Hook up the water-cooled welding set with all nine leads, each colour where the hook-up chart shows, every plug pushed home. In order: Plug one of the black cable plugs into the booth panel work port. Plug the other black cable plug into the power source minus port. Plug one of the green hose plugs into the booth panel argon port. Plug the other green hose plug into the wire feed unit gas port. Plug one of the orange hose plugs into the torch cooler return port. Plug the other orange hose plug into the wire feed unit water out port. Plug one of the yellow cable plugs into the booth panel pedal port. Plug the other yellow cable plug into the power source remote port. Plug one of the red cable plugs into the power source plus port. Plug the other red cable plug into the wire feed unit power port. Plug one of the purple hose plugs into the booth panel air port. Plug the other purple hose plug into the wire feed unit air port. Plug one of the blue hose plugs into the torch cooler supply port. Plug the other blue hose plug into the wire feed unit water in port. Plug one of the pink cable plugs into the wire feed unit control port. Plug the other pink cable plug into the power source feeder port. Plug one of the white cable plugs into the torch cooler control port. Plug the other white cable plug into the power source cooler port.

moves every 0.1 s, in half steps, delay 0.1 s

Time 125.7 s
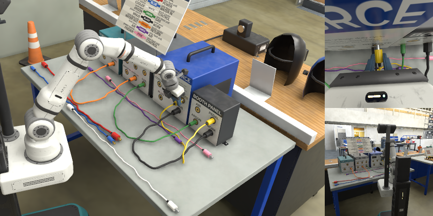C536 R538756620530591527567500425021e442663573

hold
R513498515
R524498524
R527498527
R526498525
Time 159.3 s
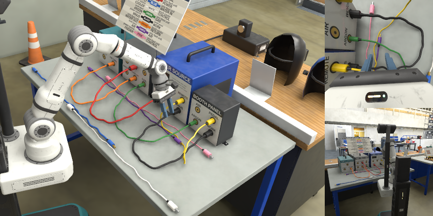C536 R533761592528592473429501429036e439662575

R558536449500530500500
R540524465500522500500
R521512481499512498500
R510504491498506499500
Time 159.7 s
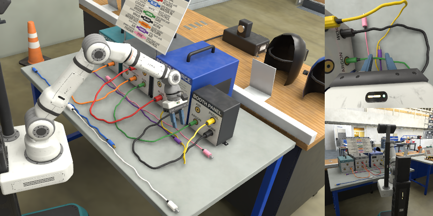C536 R540766585524592469420501439036e448668574

hold
R502502499
hold
hold
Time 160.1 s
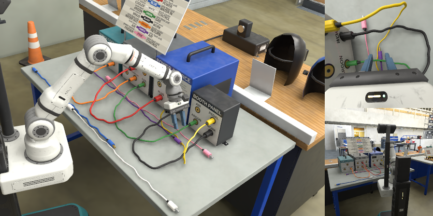C536 R541766585524592469420501440036e449669575

hold
R502510493503500497491
R505522488507500494500
R509540481509500489500
R511550480511500486500
